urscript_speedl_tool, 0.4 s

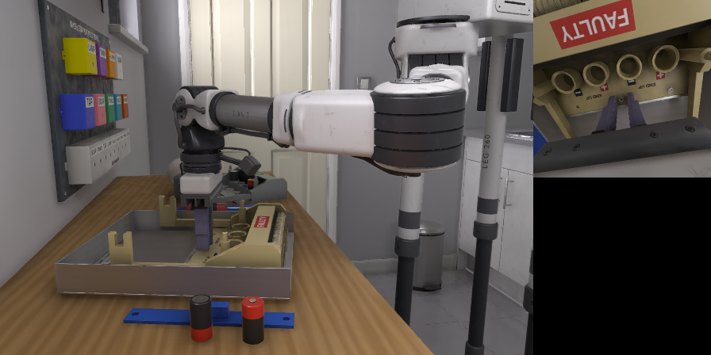R -106 242 709, 0 100 1, -7 1 -100, 19. Base. Camera 278, 0 19 98, 100 1 0

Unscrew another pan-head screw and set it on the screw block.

speedl(in_tool([0.000, 0.001, 0.001, 0.00, 0.00, 0.00]), a=5)
rq_move(255)
set_base([0.000, 0.000, 0.000])
